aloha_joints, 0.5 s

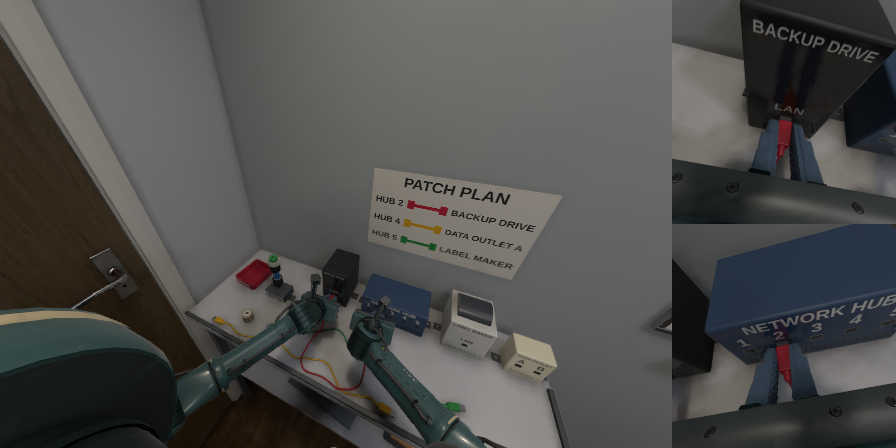R joints 32 -11 -63 55 -27 -59 -103, 549 82 814, 79 -2 -62, -2 -100 0, 14. L joints 8 26 -27 88 -4 -37 -141, 552 242 814, 81 -1 -59, -2 -100 0, 14. Torso joints 487. Base. Camera 110 35 1435, 77 33 -55, 39 -92 0
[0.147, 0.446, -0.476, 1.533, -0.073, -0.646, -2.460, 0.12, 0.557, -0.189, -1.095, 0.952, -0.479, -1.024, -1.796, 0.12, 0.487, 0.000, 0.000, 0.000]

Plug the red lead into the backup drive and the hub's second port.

[0.204, 0.421, -0.481, 1.456, -0.051, -0.625, -2.488, 0.00, 0.608, -0.226, -1.079, 0.829, -0.464, -0.956, -1.786, 0.00, 0.488, -0.001, 0.000, 0.001]
